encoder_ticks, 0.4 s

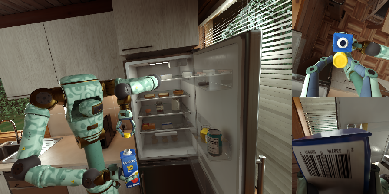R joints 19 30 -56 92 16 12 -74, 393 26 1280, 61 79 1, -79 61 0, 40, tips 0 -28 96, 0 23 96. L joints 93 38 -91 119 82 -77 145, 355 36 1419, 20 -19 -96, -47 -88 7, 20, tips 0 16 95, 0 -15 96. Torso joints 810. Camera 791 -221 1661, -74 64 -20, 67 73 -12
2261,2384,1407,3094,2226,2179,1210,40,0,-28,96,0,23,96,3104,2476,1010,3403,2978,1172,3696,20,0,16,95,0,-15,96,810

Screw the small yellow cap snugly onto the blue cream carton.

2262,2385,1407,3097,2226,2176,1211,26,0,-8,92,0,-5,86,3098,2481,990,3405,2965,1199,3679,5,0,-14,77,0,24,63,809
